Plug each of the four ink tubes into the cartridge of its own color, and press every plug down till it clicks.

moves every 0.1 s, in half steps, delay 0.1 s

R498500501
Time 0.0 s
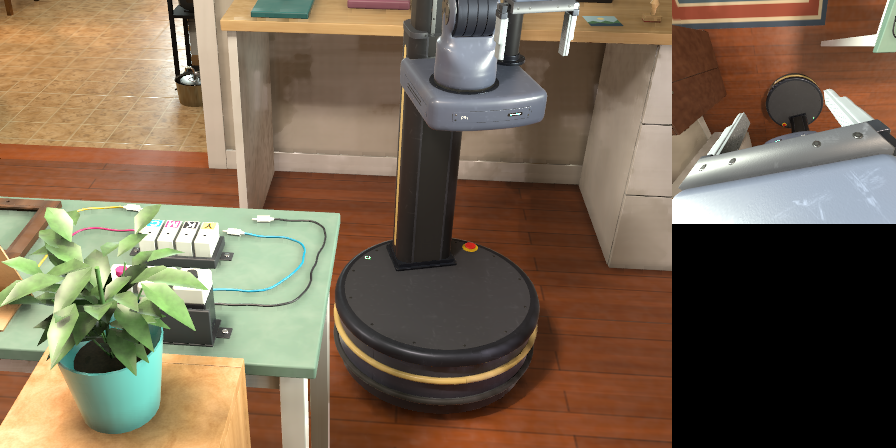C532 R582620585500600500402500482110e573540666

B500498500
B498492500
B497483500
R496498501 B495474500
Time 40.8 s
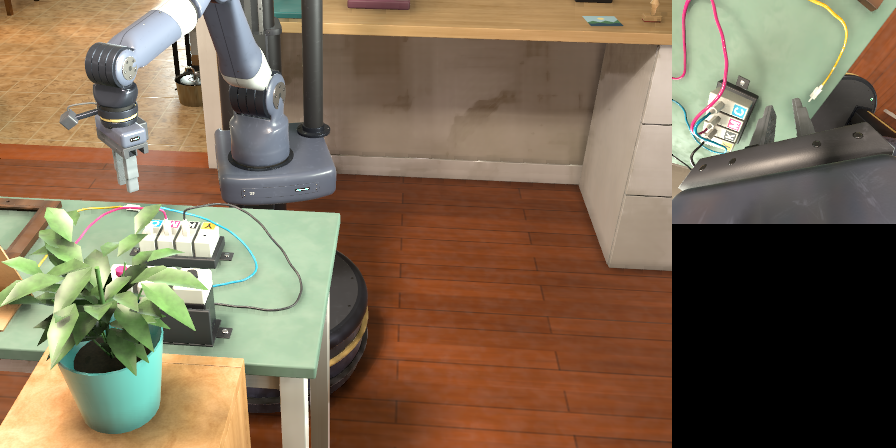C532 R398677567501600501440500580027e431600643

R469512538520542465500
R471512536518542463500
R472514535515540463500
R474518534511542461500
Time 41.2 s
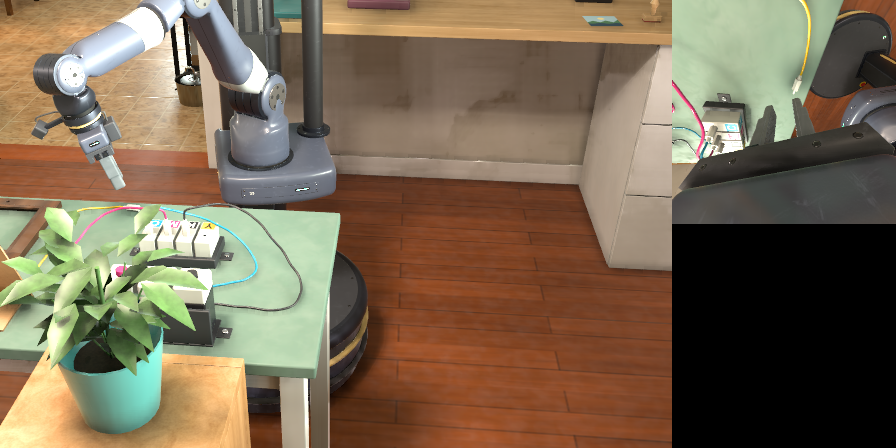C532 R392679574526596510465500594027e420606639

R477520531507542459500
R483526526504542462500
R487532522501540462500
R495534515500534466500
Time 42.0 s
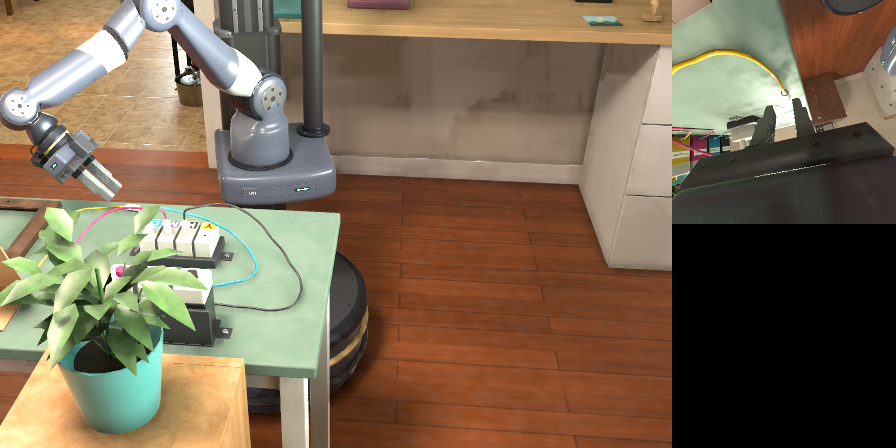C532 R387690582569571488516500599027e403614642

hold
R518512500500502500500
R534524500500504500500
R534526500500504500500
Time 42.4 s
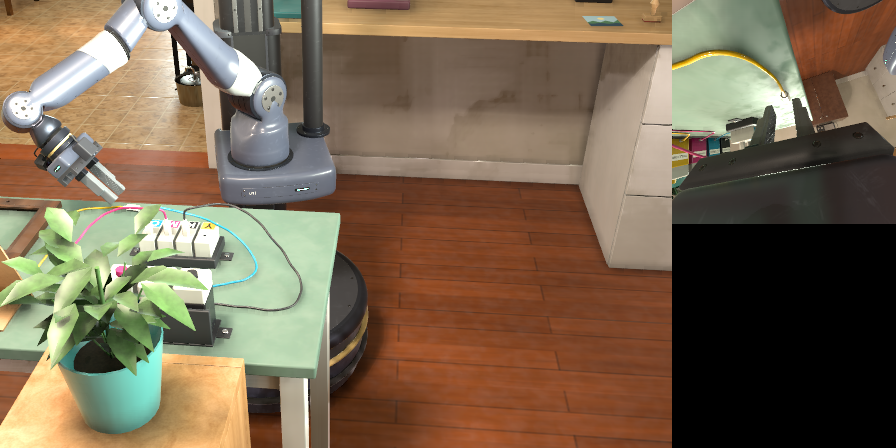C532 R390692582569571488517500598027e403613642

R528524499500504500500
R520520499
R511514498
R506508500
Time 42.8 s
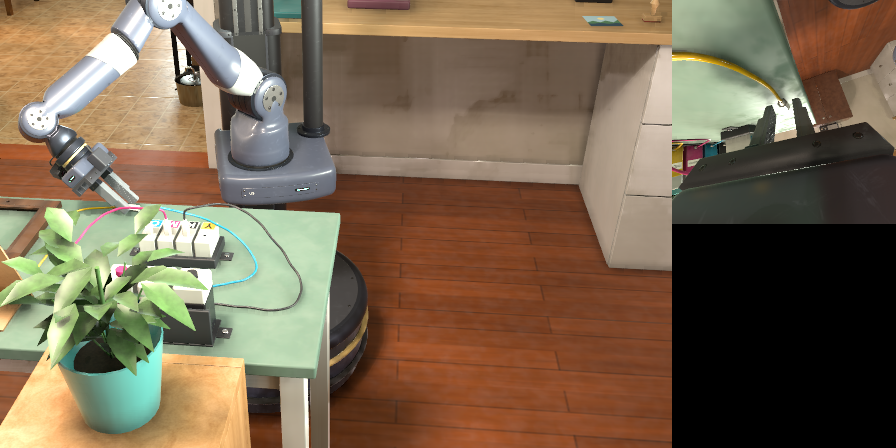C532 R395697581569571486520500598027e405612641

hold
hold
R501502502500500500473
hold
hold
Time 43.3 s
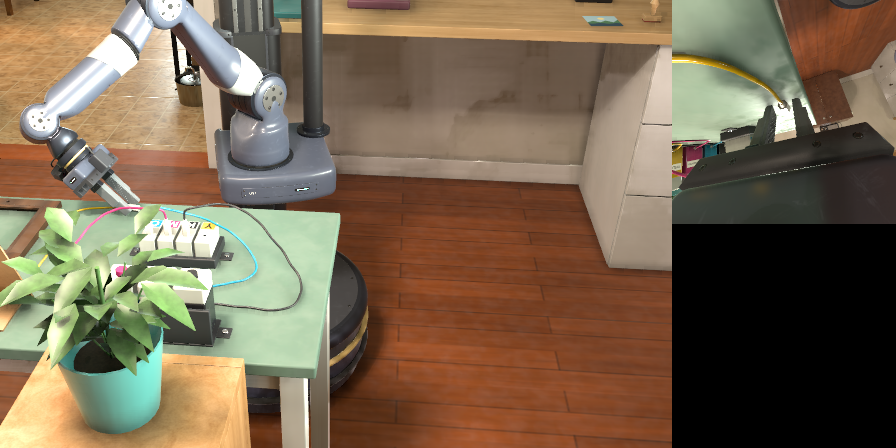C532 R395698581569571486520500598022e405612641

hold
hold
hold
R503492500501496504500
R504472499504490510500
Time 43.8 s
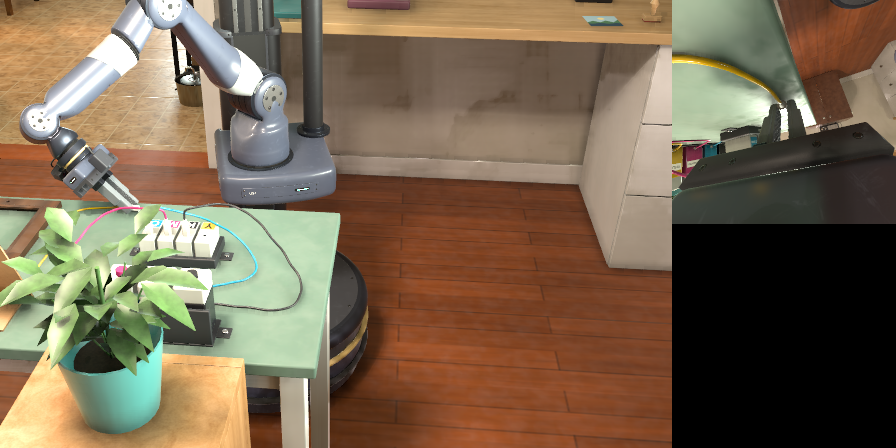C532 R395697581569571486519500598013e405612641

R507450496503480519500
R513436491502470527500
R521436482500464534500
R530440474497460537500
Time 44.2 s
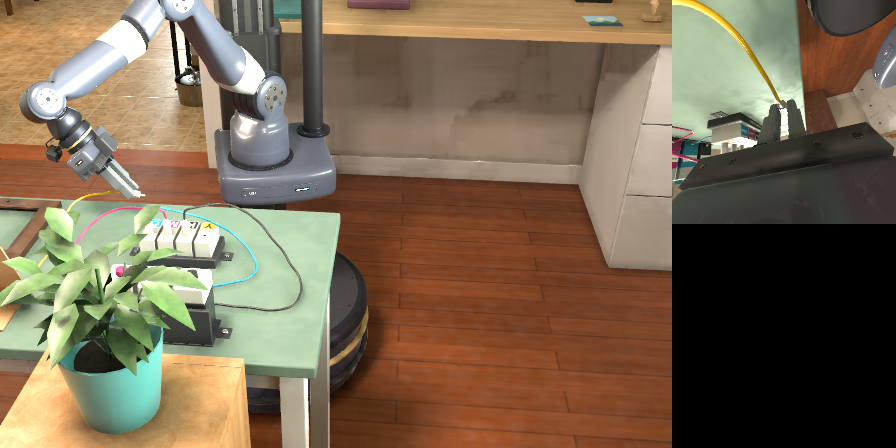C532 R397687580557582499502500600013e412609641

R538450470496458538500
R541456465492458539500
R542462460487458537500
R545468461486458536500
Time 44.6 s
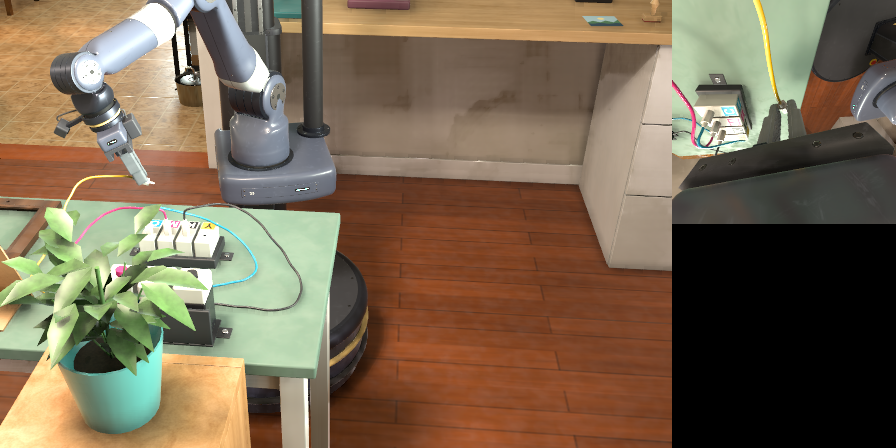C532 R405676572530595509471500596013e424604640

R545474461483458536500
R544478459479458534500
R544482459476458534500
R544486459474460531500
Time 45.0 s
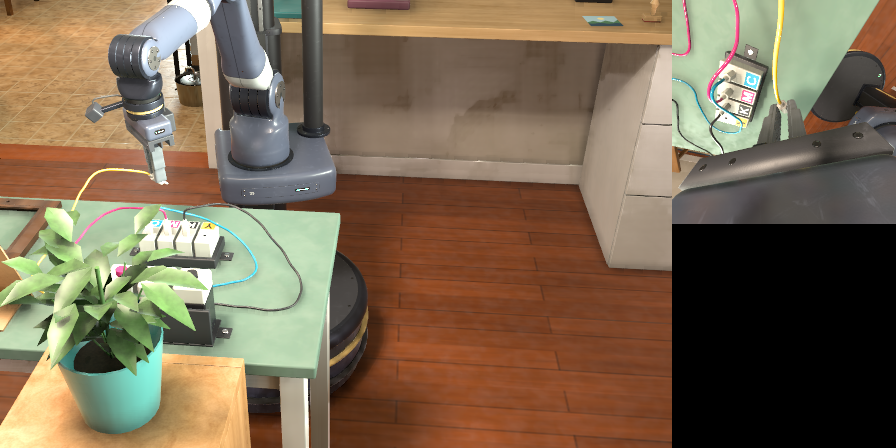C532 R414671564504600503445500583013e436600642

R545488458471458528500
R544492459471458525500
R544498459467458523500
R542502460465458520500
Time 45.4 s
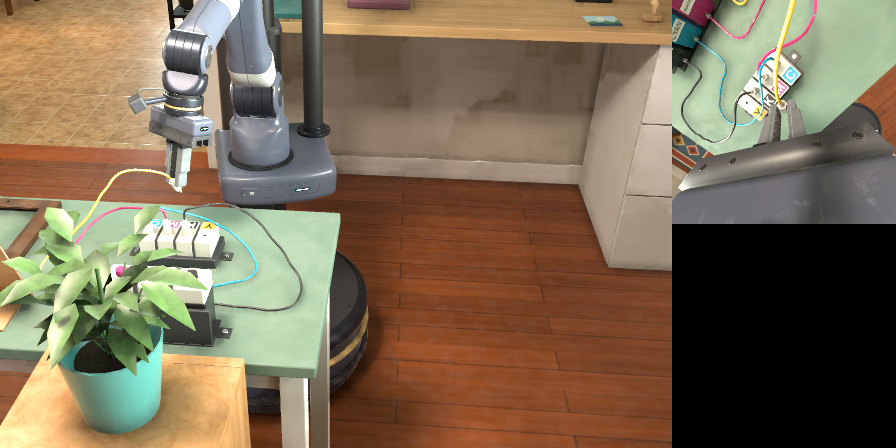C532 R425669553483596477419500558013e444596648

R542506460465458517500
R540514460463458516500
R534524463462460512500
R528532468464462507500
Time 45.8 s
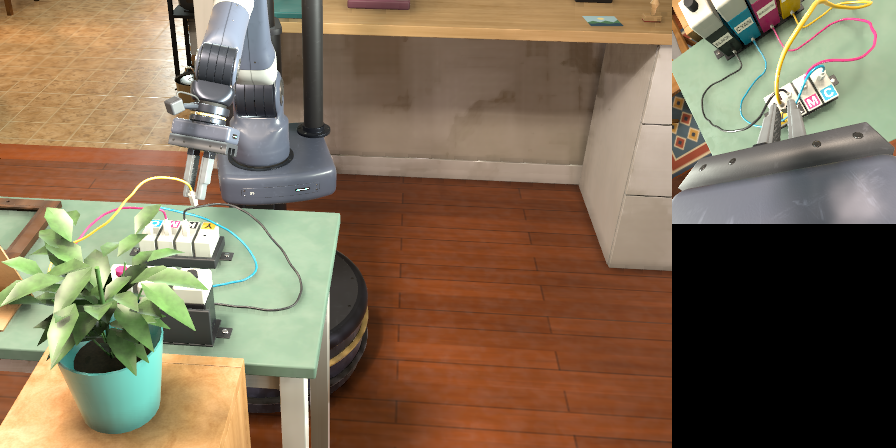C532 R434671544483583447404499529013e447594654

R517532477471470504500
R505528488480480501500
R499518496489490499500
R499508498
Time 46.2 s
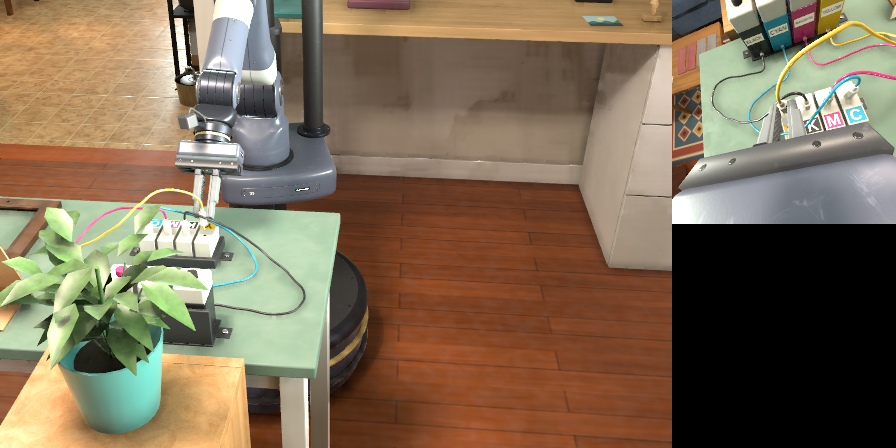C532 R437678539493571430401500510013e447594654

R500502500500498500500
hold
hold
hold
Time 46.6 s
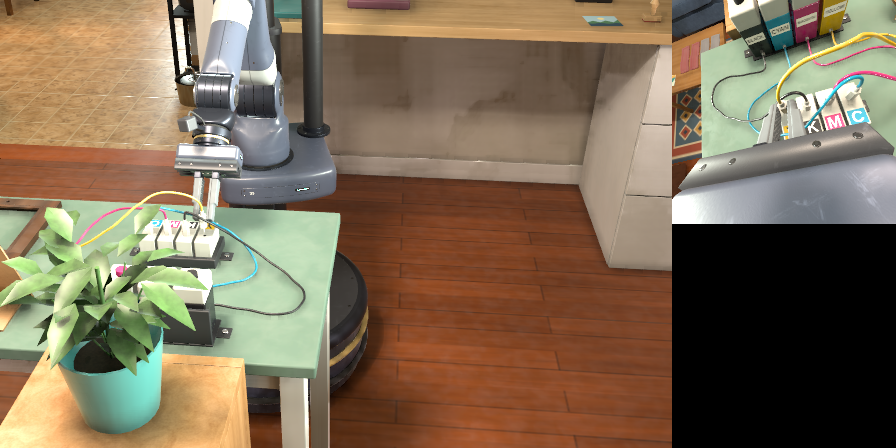C532 R437678539494570429400500509013e447594653

hold
hold
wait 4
R500504503
R500508503
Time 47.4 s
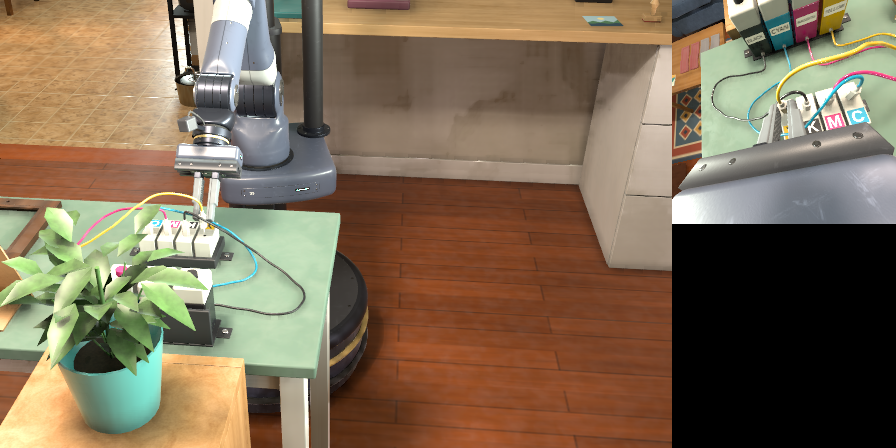C532 R437678539494571429400500509013e447594653

R501508502
R501510502
R500510503
R498510501
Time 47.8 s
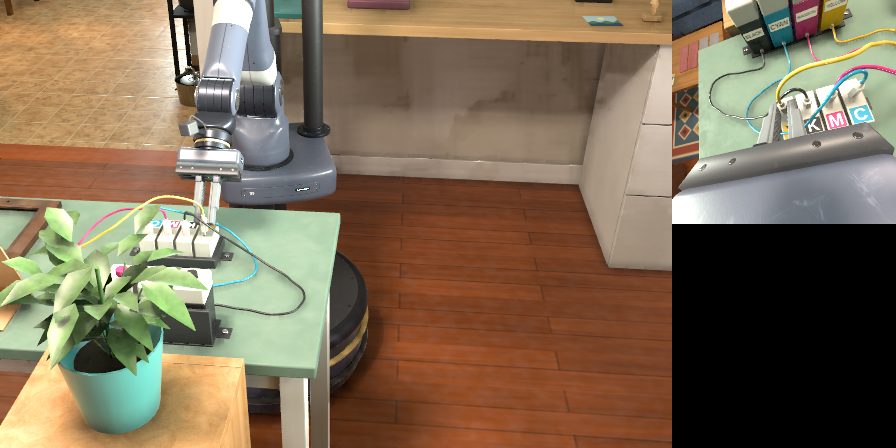C532 R437680539494570429400500509013e447594652

R500514503
R500514503
R500516503
R498520501
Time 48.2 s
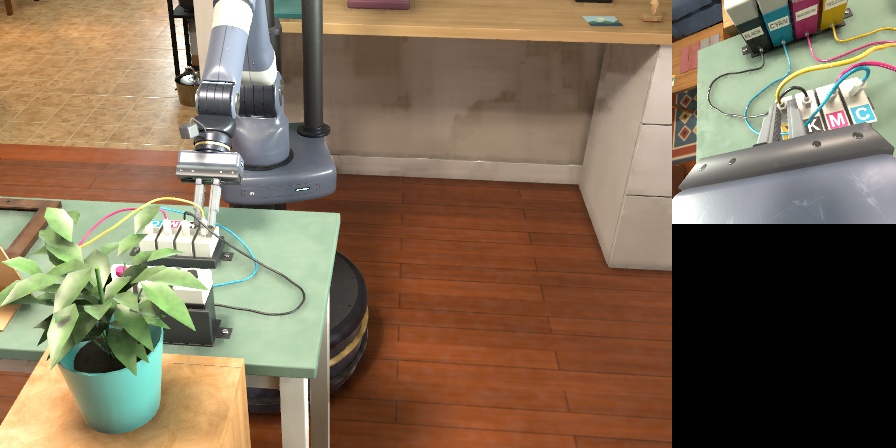C532 R437682539494569428400500509013e446594652

R498522501
R498526501
R500522503
R500528503
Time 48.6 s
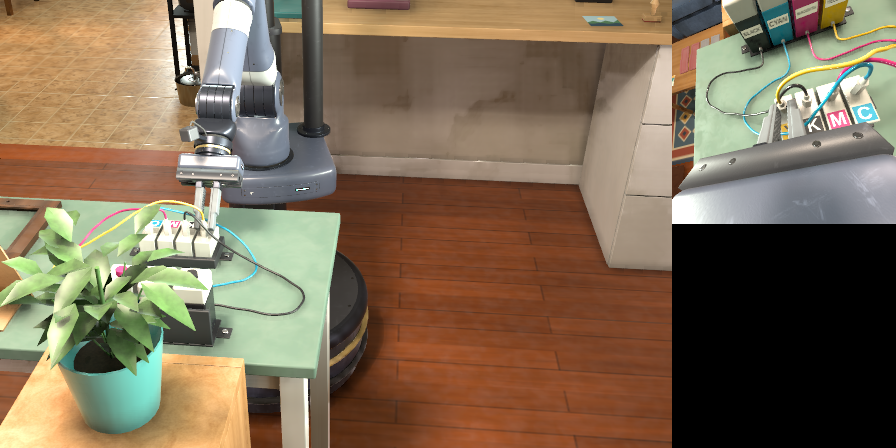C532 R437683539494569428400500509013e446595651

R500532503
R500500500503500500500
hold
hold
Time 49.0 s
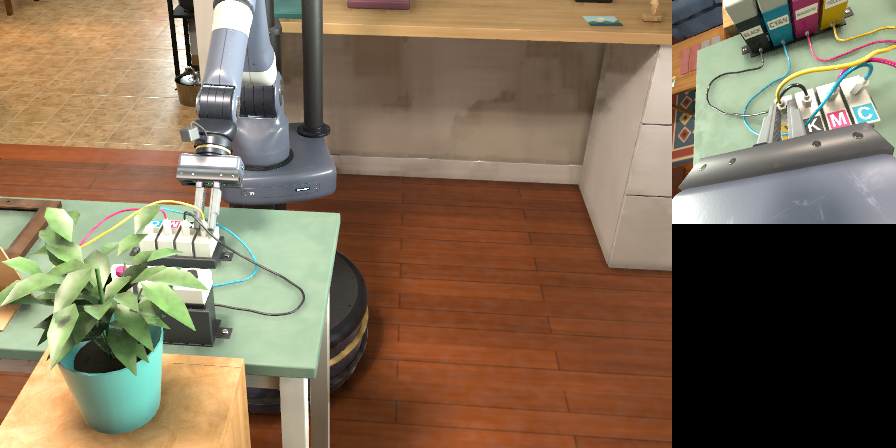C532 R437683539493569428400500509013e446595651

hold
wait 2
R500498503503500500500
R500496503
hold
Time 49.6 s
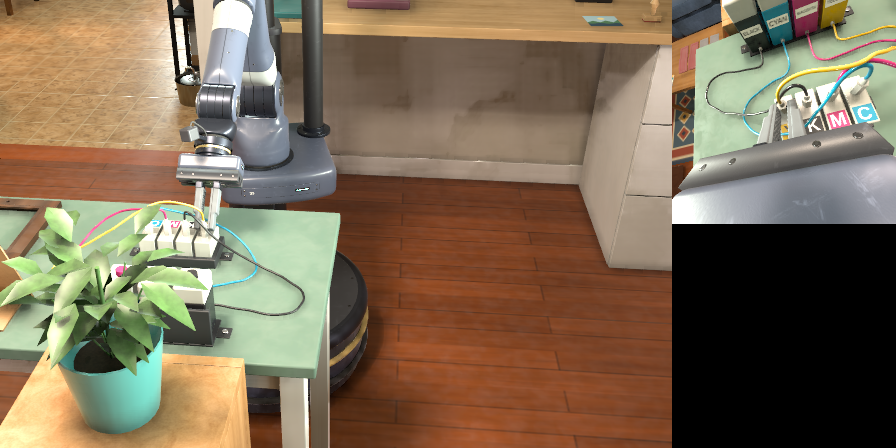C532 R437683539493570429400499509013e446595651

hold
R500494503502500499514
hold
R500496503
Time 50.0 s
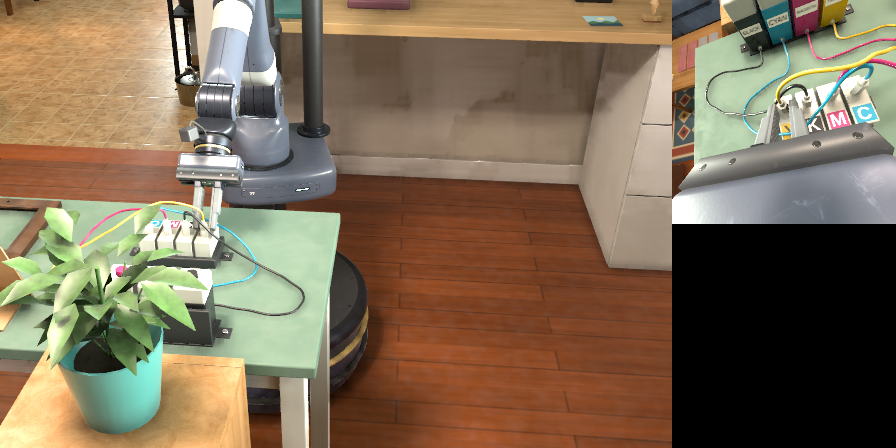C532 R437683539494570429400500509021e446595651

hold
R499492508
R501478523
R502460536503500500500
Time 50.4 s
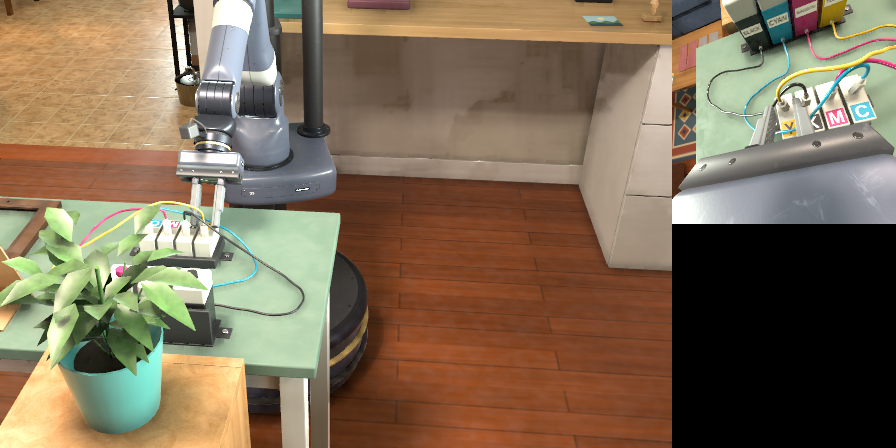C532 R438681541494570429400500509027e446594652

R504446547508500501500
R505440551510500499500
R504442550513500499500
R503450540514500498500
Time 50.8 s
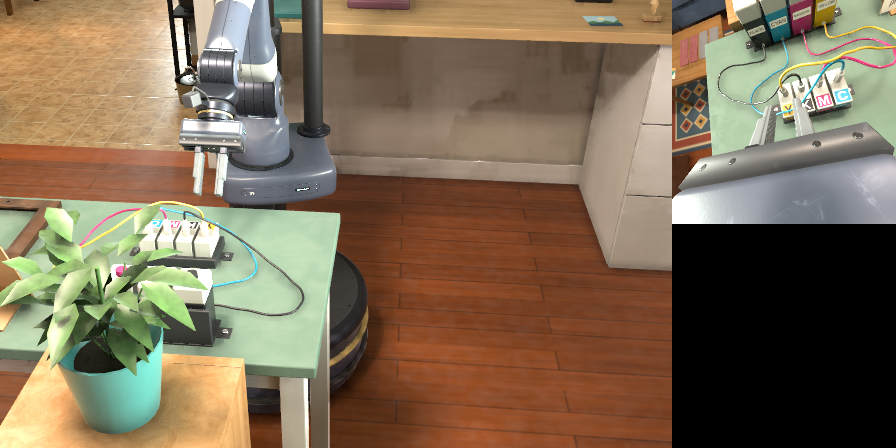C532 R439670551494574433400500509027e447590664

R502460530513500499500
R501474520510500499500
R499488508
R498498501
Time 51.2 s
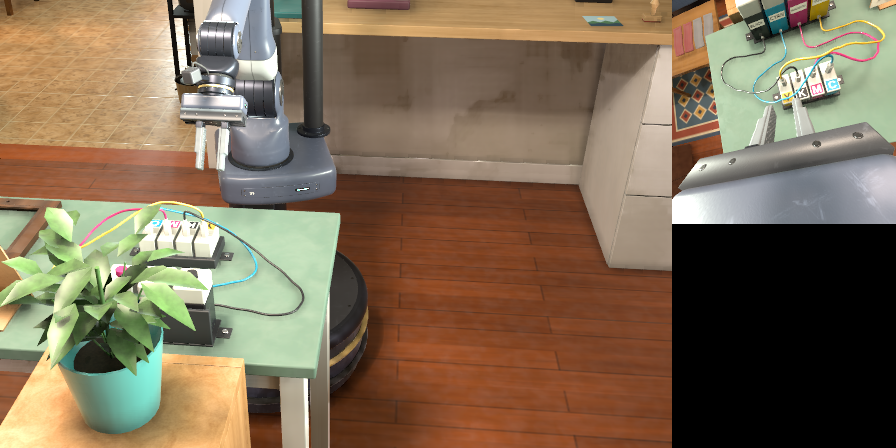C532 R439662557494580440400500509027e448589672

R500500500
hold
hold
hold
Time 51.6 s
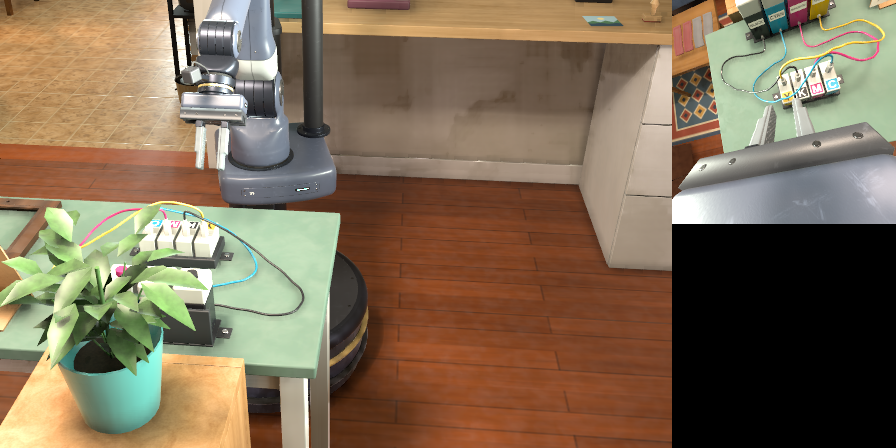C532 R439662557494580440400500509027e448589672

hold
hold
hold
hold
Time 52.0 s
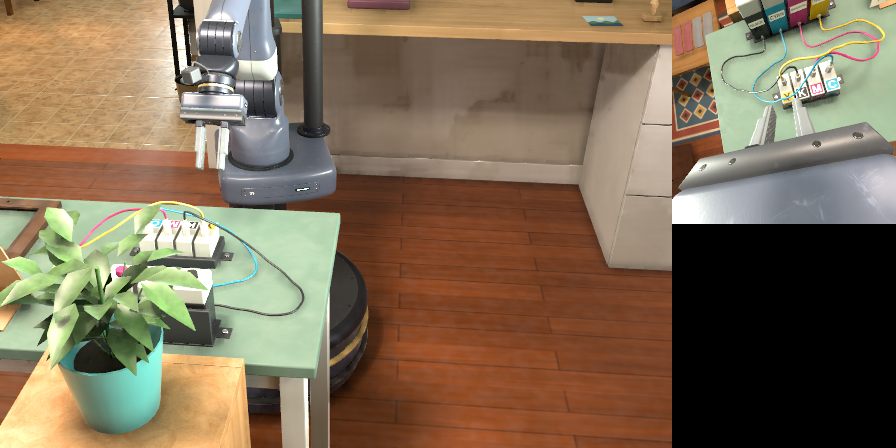C532 R439662557494580440400500509027e448589672

done
